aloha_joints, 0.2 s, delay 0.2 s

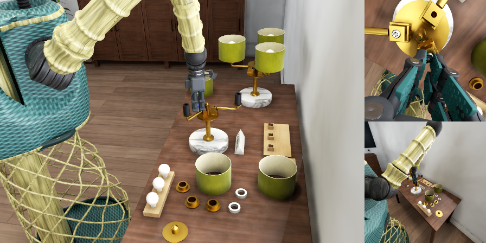R joints 140 31 14 126 -68 -36 76, 582 -269 222, -1 0 -100, -37 -93 0, 9. Torso joints 688. Base. Camera 0 -1370 937, 35 77 -53, 89 -46 -7
[2.440, 0.549, 0.244, 2.202, -1.189, -0.625, 1.322, 0.08, 0.688, 0.000, 0.000, 0.000]

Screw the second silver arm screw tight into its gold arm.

[2.457, 0.376, 0.155, 2.179, -0.973, -0.483, 2.045, 0.00, 0.688, 0.000, 0.000, 0.000]
